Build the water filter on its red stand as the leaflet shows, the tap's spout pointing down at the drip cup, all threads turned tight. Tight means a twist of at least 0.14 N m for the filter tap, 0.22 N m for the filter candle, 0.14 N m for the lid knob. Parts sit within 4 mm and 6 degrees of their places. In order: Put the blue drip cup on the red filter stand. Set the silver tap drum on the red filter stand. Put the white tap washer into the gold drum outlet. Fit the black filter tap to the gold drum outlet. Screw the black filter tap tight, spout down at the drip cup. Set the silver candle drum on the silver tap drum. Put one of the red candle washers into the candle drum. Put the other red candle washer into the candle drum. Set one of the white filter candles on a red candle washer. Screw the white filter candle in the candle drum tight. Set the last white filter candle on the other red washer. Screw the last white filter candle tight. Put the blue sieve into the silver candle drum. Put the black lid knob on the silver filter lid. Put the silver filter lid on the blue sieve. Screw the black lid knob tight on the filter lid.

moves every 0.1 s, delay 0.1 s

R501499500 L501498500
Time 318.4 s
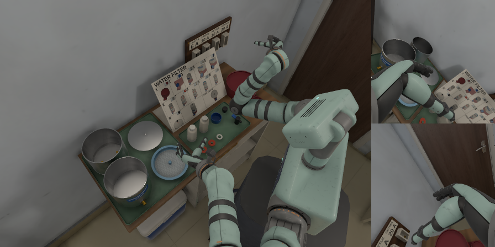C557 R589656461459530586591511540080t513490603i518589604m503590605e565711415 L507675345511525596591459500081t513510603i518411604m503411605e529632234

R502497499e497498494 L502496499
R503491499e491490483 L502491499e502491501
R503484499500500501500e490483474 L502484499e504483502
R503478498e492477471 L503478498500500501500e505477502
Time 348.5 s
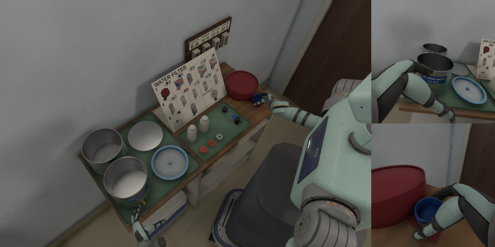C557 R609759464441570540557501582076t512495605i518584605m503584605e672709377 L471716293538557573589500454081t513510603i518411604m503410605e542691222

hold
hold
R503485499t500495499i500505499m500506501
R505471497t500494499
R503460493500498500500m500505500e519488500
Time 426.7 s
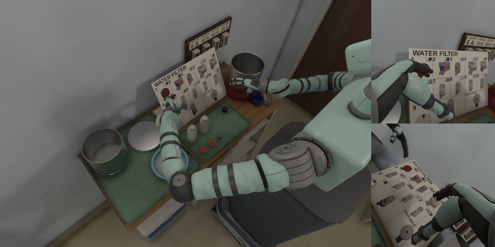C557 R564710440449583523426444538080t513490603i518588605m504590605e676695439 L496704414560558555568500426081t513511603i518411604m503410605e501664302

R486494509482501503500e487490512
R486495509482501503500e488491511
R486495509482500502500e488492510
R486495509482500502500e488491509
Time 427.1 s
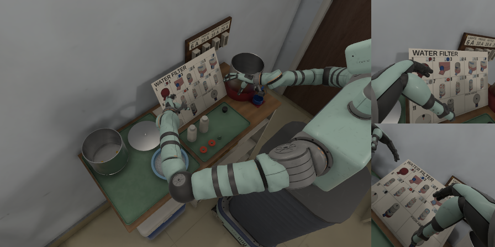C557 R557708443447585500428455553080t513490603i518588605m504590605e670691444 L496704414560558555568500426081t513511603i518411604m503410605e501664302

R486495509482501502500
R486495509482501502500
R486495509482501503500
R486495509482501503500
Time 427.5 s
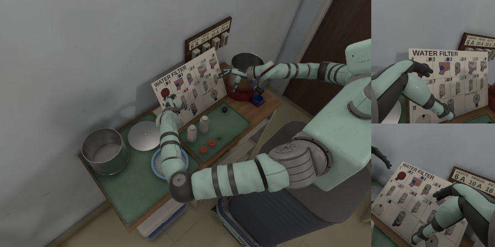C557 R550707447444580477430470565080t513490603i518588605m504590605e665687448 L496704414560558555568500426081t513511603i518411604m503410605e501664302

R486495509482501502500
R486496509483501502500
R486496508483500502500
R486496508482500502500
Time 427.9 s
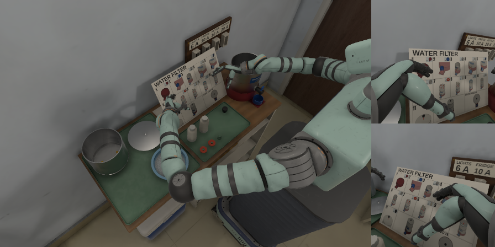C557 R543705450442569457431487571080t513490603i518588605m504590605e659682451 L496704414560558555568500426081t513511603i518411604m503410605e501664302

R486496508482501502500
R489496507486501502500
R495497503493501501500
hold
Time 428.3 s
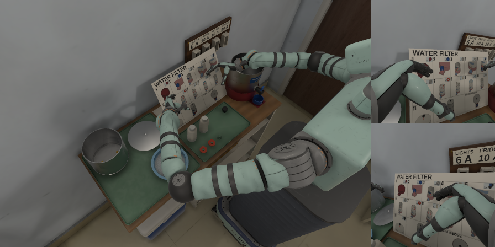C557 R538704452440557444432501573080t513490603i518588605m504590605e654678453 L496704414560558555568500426081t513511603i518411604m503410605e501664302

hold
hold
hold
hold
R502499500 L502498500
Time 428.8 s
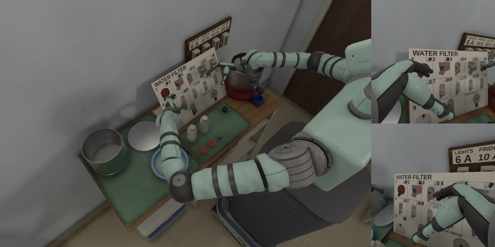C557 R538704452440557444432501574080t513490603i518588605m504590605e654678453 L496704414560558555568500426081t513511603i518411604m503410605e501664302

hold
L502498500
hold
hold
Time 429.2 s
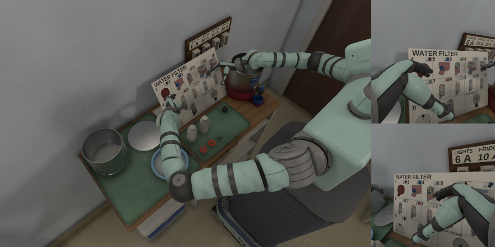C557 R538704453440557444432500574080t513490603i518588605m504590605e655678453 L496704414560558555568500426081t513511603i518411604m503410605e501664302

R501500499 L501501500e501507501
R501507499e499511500 L501508500e503520500
R501516500e499522499 L501516499e504532500
R501521500e499528499 L501521500e504536500
R501522500e499529499 L501521500e503535500
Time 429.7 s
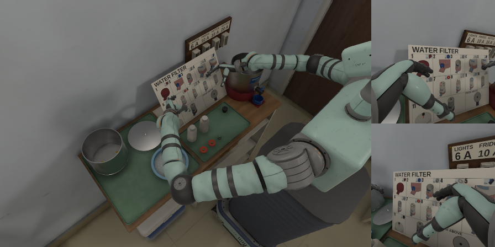C557 R538710452440557444432501574080t513490603i518588605m504590605e655687453 L496710414560558555568500426081t513511603i518411604m503410605e503676302

R501517500e499527500 L501516500e501530500
R501508499e499520501 L502508499e500521499
Re499509500 Le501511500
hold
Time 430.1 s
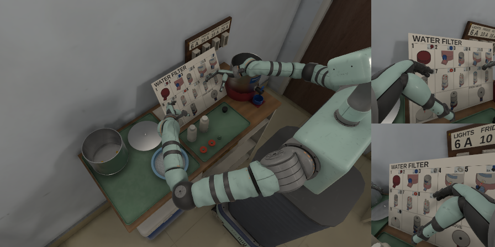C557 R538717453440557444432501574080t513490603i518588605m504590605e655696453 L496716414560558555568500426081t513511603i518411604m503410605e503685301

L501497499
hold
hold
B500501500
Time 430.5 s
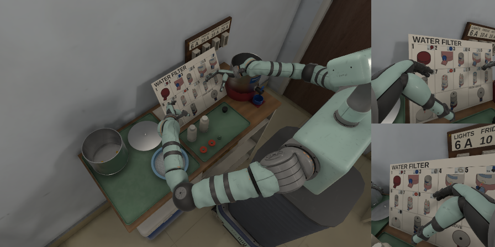C557 R538716452440557444432500574080t513490603i518588605m504590605e655695452 L496716414560558555568500426081t513511603i518411604m503410605e503685301

B500506500
B500513500
B501522499
B501530499
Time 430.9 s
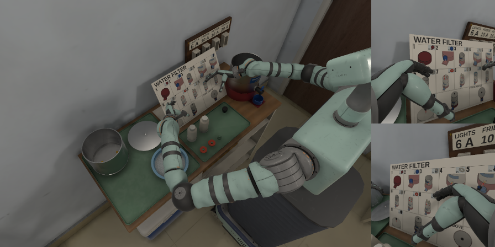C557 R536716451440557444432500574080t513490603i518588605m504590605e650695449 L494716412560558555568500426081t513511603i518411604m503410605e499685297

B501538500
B501545500
B502551499
B502556499
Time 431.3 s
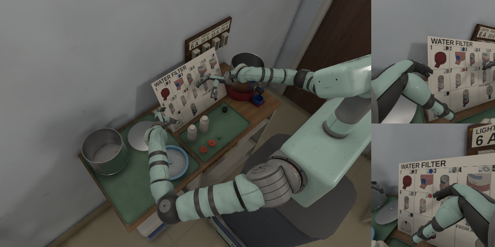C557 R522716439440557444432500574080t513490603i518588605m504590605e636695436 L480716400560558555567500426081t513511603i518411604m503410605e484685285

B502560499
B502564499
R500498498 B502567499
B502569499
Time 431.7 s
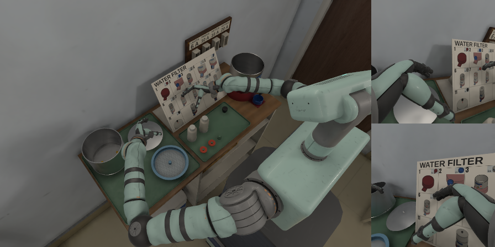C557 R501716422439557445433500574080t513490603i518588605m504590605e614695418 L459716384560558555567500426081t513511603i518411604m503410605e462685268

B502569499
B502568499
B502566499
B502563499
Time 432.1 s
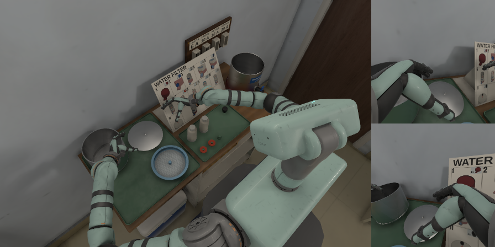C557 R478716402439558445433500574080t513490603i518588605m504590605e591695399 L435716364561557555567500426081t513511603i518411604m503410605e438685249

B502560499
B502555499
B501549499
B501543499
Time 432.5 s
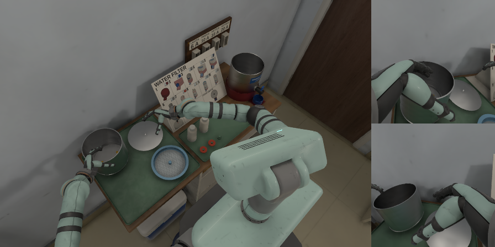C557 R458716386439558445433500574080t513490603i518588605m504590605e573695383 L415716348561557555567500425081t513511603i518411604m503410605e419685233

B501536500
B501528500
B501520500
B500512499
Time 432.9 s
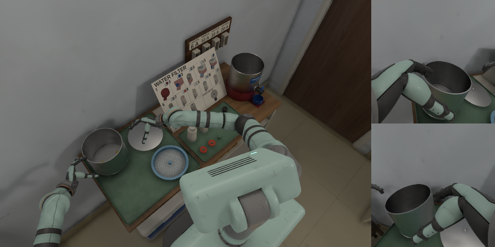C557 R446716376439558445433500575080t513490603i518588605m504590605e563695375 L404716339561557555567500425081t513511603i518411604m503410605e409685225

hold
hold
hold
hold
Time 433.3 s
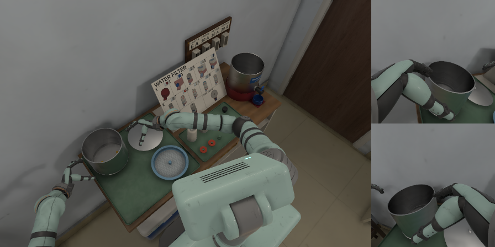C557 R446716376439557445433500575080t513490603i518588605m504590605e562695374 L403716338561558554566500425081t513511603i518411604m503410605e408685225

hold
hold
R490501507 L491502507
R480505516 L482505517
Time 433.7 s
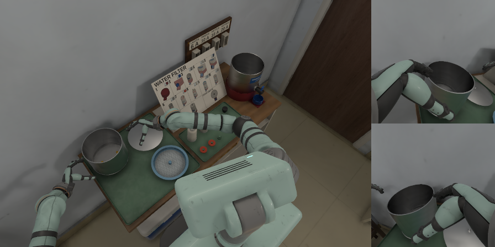C557 R445716376439557445433501575080t513490603i518588605m504590605e560695374 L402716338561558555566500425081t513511603i518411604m503410605e408686227

R471510524 L473510526
R466514527 L468515529500499500500
R470522521501500500500 L475524525
R477529511 L487531518
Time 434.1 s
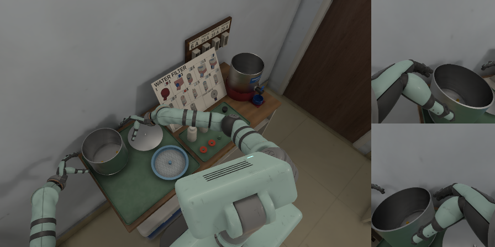C557 R431722386439557445433501574080t513490603i518588605m504590605e543692372 L390722349562557554566500425081t513511603i518411604m503410605e412692244

R484527499 L501528513
R489521491 L511520510
R491511489 L514509509
R492502490 L512502509
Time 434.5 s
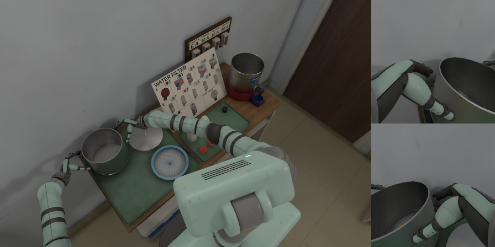C557 R424734386439557445433500574080t513490603i518588605m504590605e533695365 L391734355561557555567500425081t513511603i518411604m503410605e417696252

R495499493 L507499505
hold
Rt502502501 Lt502498501
Rt502503501i502499500 Lt502497501i502504502
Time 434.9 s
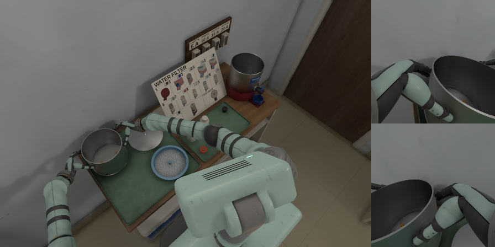C557 R422734385439558445433500574080t511487602i517590604m504590605e532695364 L392734357561557555567500426081t511513602i516408603m503410605e417696253

L504498501
Rm500497500 Li502508503m500504500
Rt502502501m500495500 Lt502498501i501504501m500505500
Ri501500500m500495500 Li501503501m500505500
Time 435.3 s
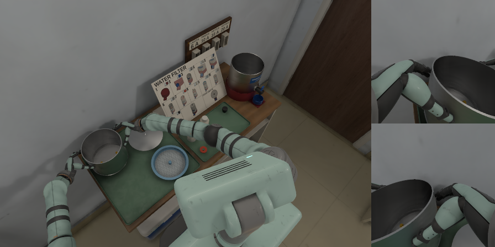C557 R422734385439558446433500575080t511487602i517589604m504588605e532695364 L392734357561557555567500426081t511513602i516409603m503412605e417696253

Rt501503501m500495500 Lm500505500
Rm500495500 Lm500506500
Rm500495500 Lt502496502i501508503m500501501
Rm500495500 Lt502489504i501512504m500503501
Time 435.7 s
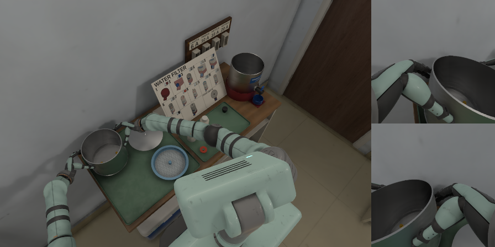C557 R422734384439558446433500575080t511486602i517589604m504582605e532695364 L392734357560557555567500426081t511514602i516409603m503415605e417696253

Rt502512503i501496501m500499500 Li501511503
Rt502516504i501494502m500498500
Lm501502500
hold
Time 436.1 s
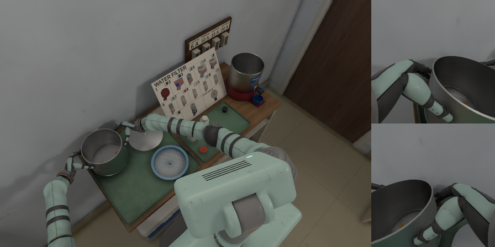C557 R422734385439558446433500574080t510490603i517588605m503581605e532695364 L392734357560557555567500426081t510513602i516410604m503416606e417696252

hold
R499495496 L505496501
R499483496 L505484501
R500468497 L504469501
R500454496 L505454501
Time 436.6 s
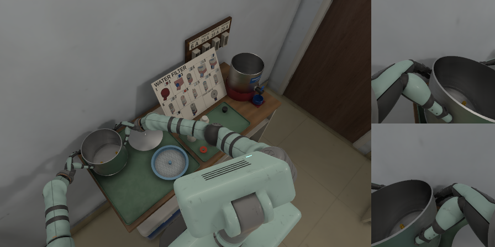C557 R422730385440558446433500574080t507491603i517588605m503581605e534693367 L392730357560558555567500426081t509512602i516410604m503416605e414694250

R500446496 L505446501t506491503
R501442496 L506443501e483469495
R505444498 L509445502
R516450502 L520450506
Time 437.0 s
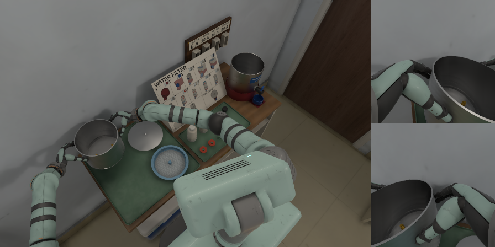C557 R423708385439558446433500575079t507492603i517587605m503580605e538683375 L392708357560558555567500426081t509512602i516411604m503416605e407681246

R528457507 L533457511
R539468511 L544468515
R547478513e541488514 L551477518
R549482514e543490510 L554482519t507491503m500502500
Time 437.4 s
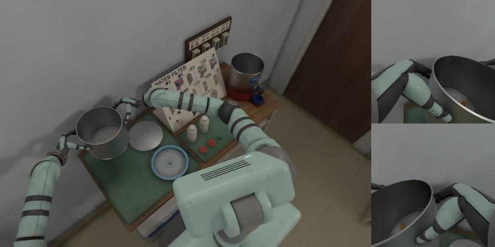C557 R436693390439558446433500575079t507492603i517587605m503580605e554676382 L406693362560558555567500426081t509512602i516411604m503416605e404672248

R549483514 L554483518
R548483514 L554483517
R548483513 L553484517
R548483513 L553483517
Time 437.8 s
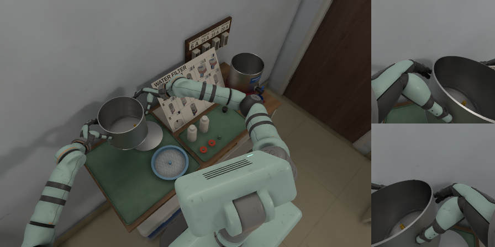C557 R458686398439558446433500575079t507492603i516587605m503580605e573672384 L427687370560558555567500426081t510512602i516411604m503416605e407672257

R548484513 L553483517
R548484513 L553483518
R547484513 L553484517
R544484512 L550484516
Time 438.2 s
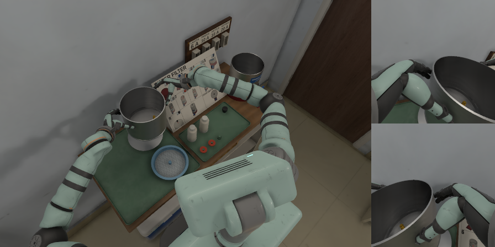C557 R480680406439558446434500575079t507493603i516587605m503581605e590668381 L449680378560558555567500426081t510512602i516411604m503416605e413672270

R540485511 L546485515
R534487508 L539488512t508490503i501508502
R526489505 L531490509
R513493500 L518493504
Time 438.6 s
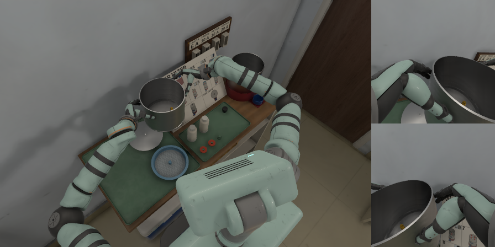C557 R497675412439558446433500575079t507493603i516587605m503581605e600664378 L466676385560558555567500426081t510512602i516411604m503416605e420671282

hold
hold
L502498499
hold
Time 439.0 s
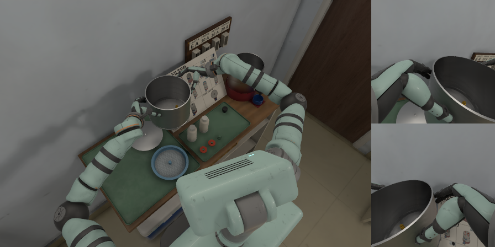C557 R499675413439558445433500574079t507493603i516587605m503581605e601664378 L469675385560558555567500426081t510513602i516411603m503416605e421671282

B500496500
B500489500
B500481501
B500474501
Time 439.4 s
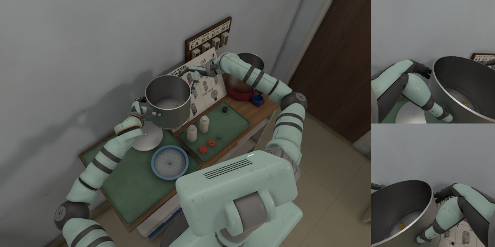C557 R501674414439558446433500574079t507493603i516587605m503581605e604664381 L470675387561557555567501426081t510513602i516411603m503416605e424671285

B499467500
B499461500
B500455501
B500450501
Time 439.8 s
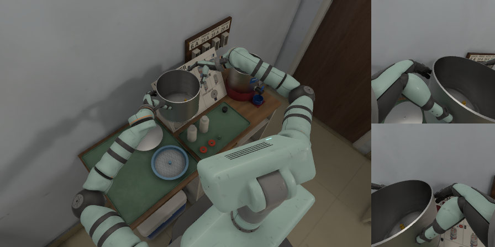C557 R513674425439558445433500574079t507493603i516587605m503581605e617664392 L483675397560558555567501426081t510513602i516411603m503416605e437671296

B499445501
B499441501
B500438501
B500435501
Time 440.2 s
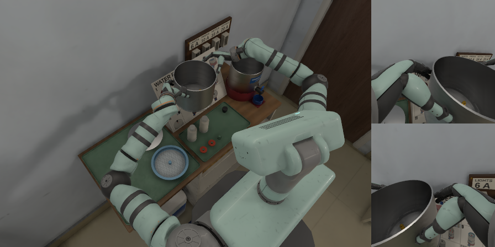C557 R532674441440558445433500574079t507493603i516587605m503581605e636664409 L501675413560558555567501426081t510513602i516411603m503416605e457671312

B499433502
R498498496 B499432502
B499432501
B499432501
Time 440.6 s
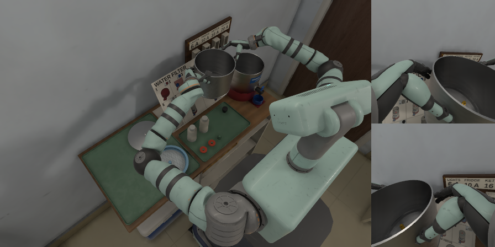C557 R554675461440558445432500574079t507493603i516587605m503581605e659664429 L524675433560558555568501426081t510512602i516411603m503416605e480671331

B500434501
B500436501
B499439501
B499443501
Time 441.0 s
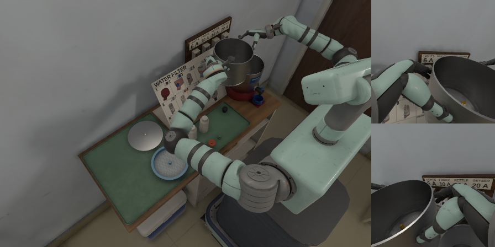C557 R576675480440558444432500574079t507493603i516587605m503581605e680664448 L545675452560558556568500427081t510512602i516411603m503416605e501671350

B500448501
B500452501
B499458501
B499464501
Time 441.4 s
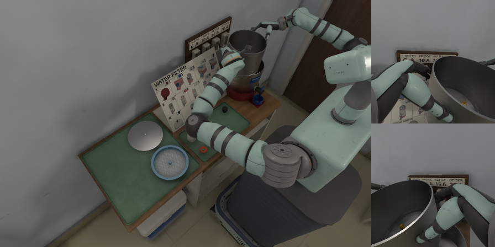C557 R592675495440558444432500573079t507493603i516587605m503581605e696664462 L562675466559558556568501427081t510512602i516411603m503416605e517671363

B500470500
B500477500
B500485500
Lt506490504m500502501 B500493500
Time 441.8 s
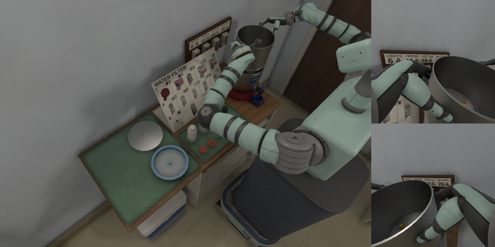C557 R602675503440558444432500573079t507493603i516587605m503581605e704664469 L572675475559558556568501427081t510512602i516411603m503416605e525671370

hold
hold
hold
hold
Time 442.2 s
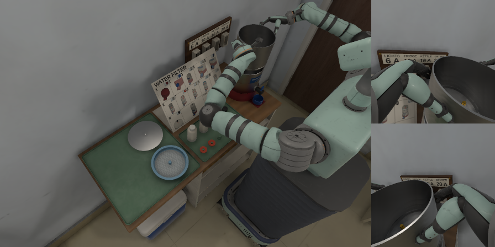C557 R601674503440558444432500573079t507493603i516587605m503581605e704664469 L571675474560558556568500427081t510512602i515411603m502416606e525671371

hold
hold
hold
hold
